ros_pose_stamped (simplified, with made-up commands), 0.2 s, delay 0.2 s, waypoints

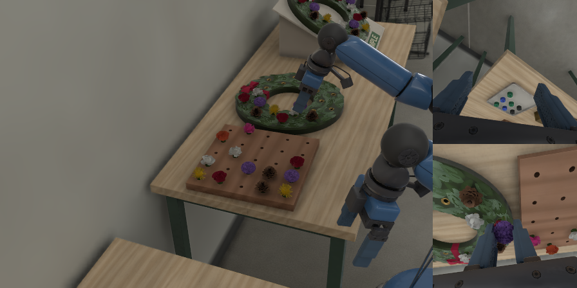R 436 -421 849, 32 -14 -94, 41 91 1, 27. L 453 137 887, 30 0 -95, 0 100 0, 94. Base. Camera 716 800 1618, -2 -81 -58, -99 8 -7
right_pose: {position: {x: 0.4357, y: -0.4211, z: 0.8485}, orientation: {x: 0.205, y: 0.963, z: -0.034, w: 0.174}}
right_gripper: {position: 0.0267}
left_pose: {position: {x: 0.4535, y: 0.1366, z: 0.8870}, orientation: {x: 0.000, y: 0.989, z: -0.001, w: 0.151}}
left_gripper: {position: 0.0940}
base: {forward: 0.0000, left: 0.0000, turn_left: 0.000}

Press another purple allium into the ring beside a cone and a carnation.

right_pose: {position: {x: 0.3825, y: -0.4886, z: 0.8379}, orientation: {x: 0.202, y: 0.963, z: -0.038, w: 0.173}}
right_gripper: {position: 0.0248}
left_pose: {position: {x: 0.4534, y: 0.1367, z: 0.8868}, orientation: {x: 0.000, y: 0.989, z: 0.000, w: 0.151}}
base: {forward: 0.0000, left: 0.0001, turn_left: 0.000}
